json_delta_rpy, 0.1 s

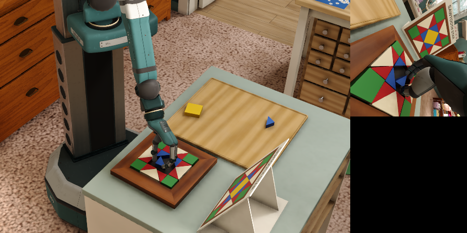R 656 -87 44, 14 -35 -93, 95 31 2, 33, tips 15 24 124, 23 73 125, 6 71 125. Base. Camera 1789 -756 1352, -64 41 -65, 51 86 4

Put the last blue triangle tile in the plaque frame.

{"arm": {"position": {"x": 7.3, "y": 2.5, "z": 4.3}, "rotation": {"roll": 3.7, "pitch": -1.2, "yaw": -4.0}, "grip": 0.62, "thumb": {"thumb_x": -0.5, "thumb_y": -4.6, "thumb_z": 0.0}, "index": {"index_x": 0.2, "index_y": 3.6, "index_z": 0.0}, "middle": {"middle_x": 0.0, "middle_y": 4.5, "middle_z": 0.0}}}
